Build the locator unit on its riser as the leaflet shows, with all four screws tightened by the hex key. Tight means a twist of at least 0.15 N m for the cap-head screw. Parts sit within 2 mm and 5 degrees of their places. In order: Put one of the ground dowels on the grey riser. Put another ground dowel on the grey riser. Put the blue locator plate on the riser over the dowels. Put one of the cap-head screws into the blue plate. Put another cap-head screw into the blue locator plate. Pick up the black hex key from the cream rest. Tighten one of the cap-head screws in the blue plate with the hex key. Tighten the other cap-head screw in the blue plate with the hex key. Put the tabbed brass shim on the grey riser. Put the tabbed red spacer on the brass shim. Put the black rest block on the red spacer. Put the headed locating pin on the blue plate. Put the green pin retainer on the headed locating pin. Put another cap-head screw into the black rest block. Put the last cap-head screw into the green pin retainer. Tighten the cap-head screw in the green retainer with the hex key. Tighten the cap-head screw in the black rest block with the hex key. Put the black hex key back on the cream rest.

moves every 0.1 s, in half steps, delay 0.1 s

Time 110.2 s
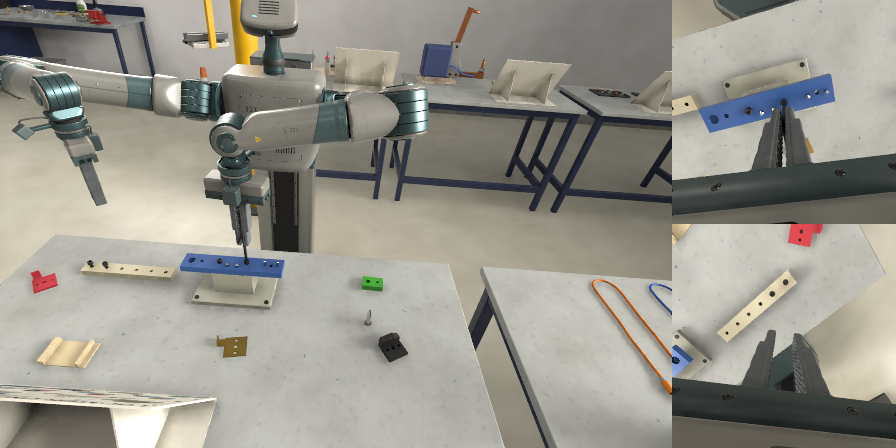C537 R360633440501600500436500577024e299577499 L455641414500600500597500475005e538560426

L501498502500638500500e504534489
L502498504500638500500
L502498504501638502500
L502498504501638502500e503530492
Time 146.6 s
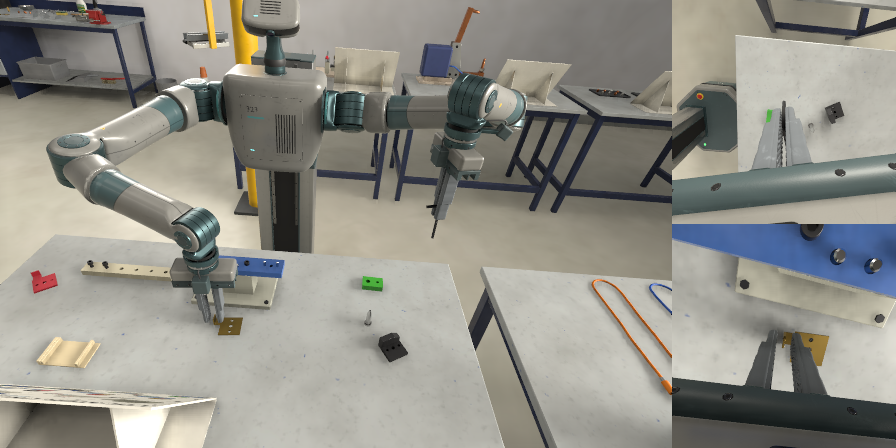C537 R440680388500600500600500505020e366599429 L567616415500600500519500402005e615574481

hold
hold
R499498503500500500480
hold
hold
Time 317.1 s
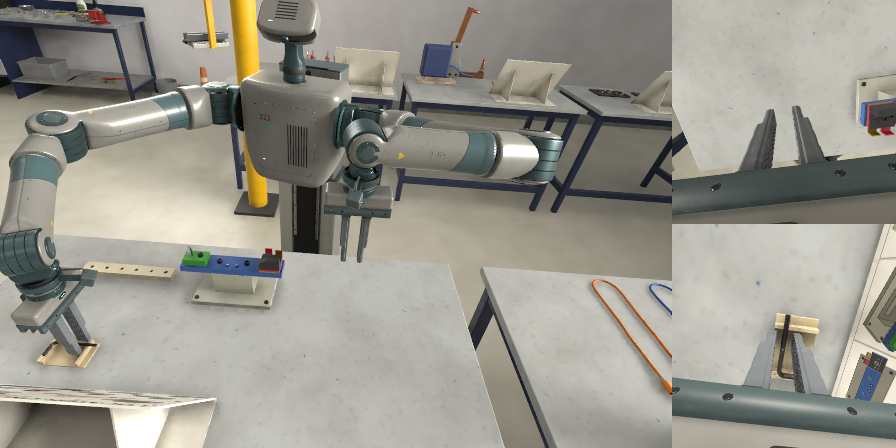C537 R373680367500600500495500400022e347593446 L518633395500600500400500504023e601573411

R501416502
R500392504
R499380503
R499384503
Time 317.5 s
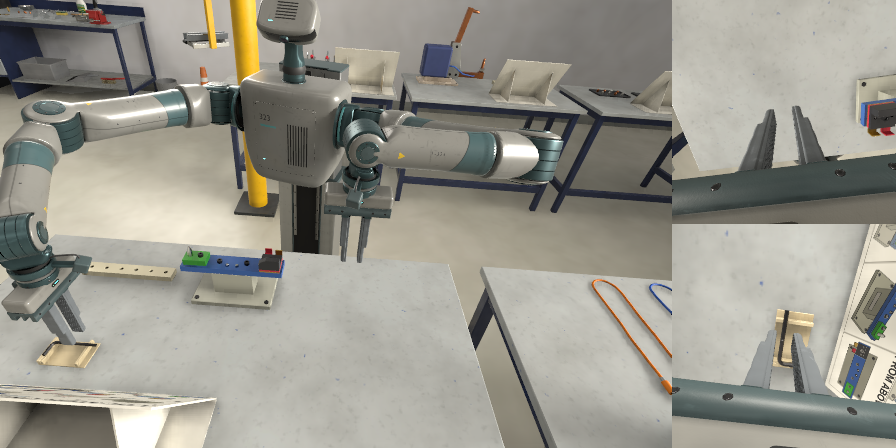C537 R373669366500600500495500400022e346586447 L518633395500600500400500504023e601573411

R501406502
R501430502
R499460503
R499480503
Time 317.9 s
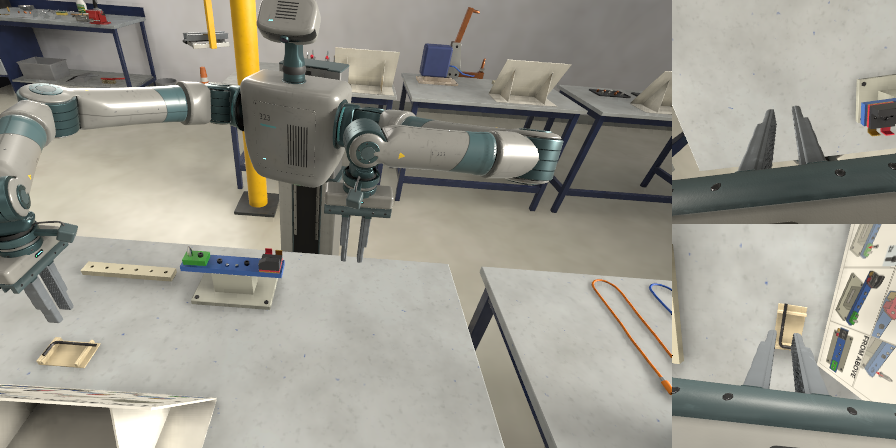C537 R373652366500600500495500400022e347578448 L518633396500600500400500504023e601573411

hold
hold
hold
hold
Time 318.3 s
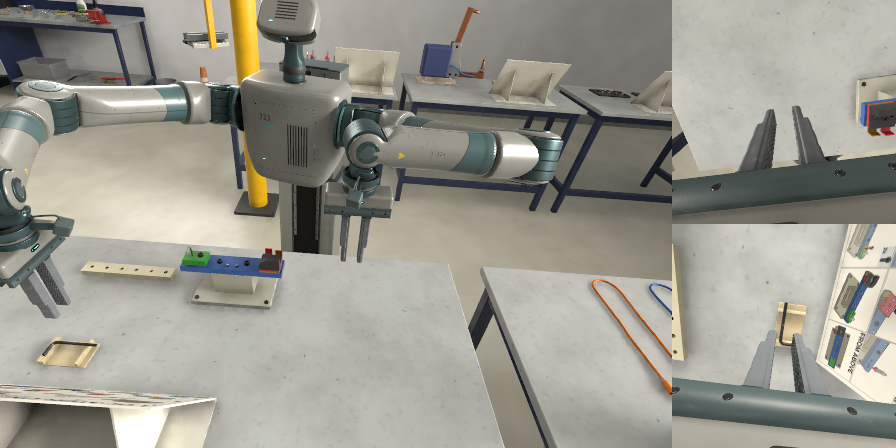C537 R373650366500600500495500400022e347577448 L518633395500600500400500504023e601573411

hold
hold
hold
hold
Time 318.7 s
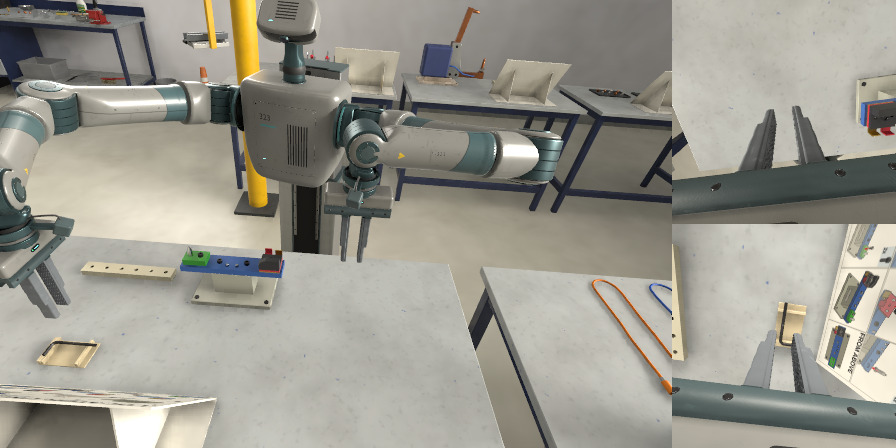C537 R373650366500600500495500400022e347577448 L518633395500600500400500504023e601573411

hold
hold
hold
hold
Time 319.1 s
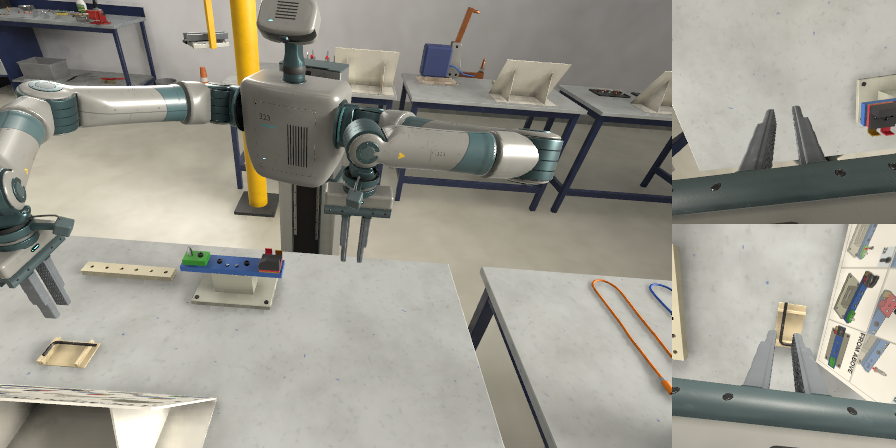C537 R373650366500600500495500400022e347577448 L518633395500600500400500504023e601573411

done
